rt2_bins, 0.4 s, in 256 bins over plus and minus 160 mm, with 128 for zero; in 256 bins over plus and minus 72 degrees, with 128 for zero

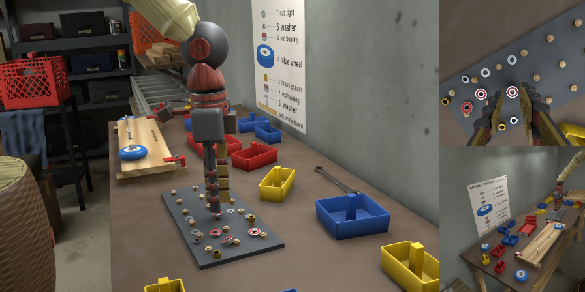R 514 -305 56, -1 0 -100, 50 87 0, 27. Base. Camera 274 -959 387, 35 88 -31, 92 -39 -7

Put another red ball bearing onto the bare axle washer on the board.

0 128 129 127 128 128 128 203 128 128 128
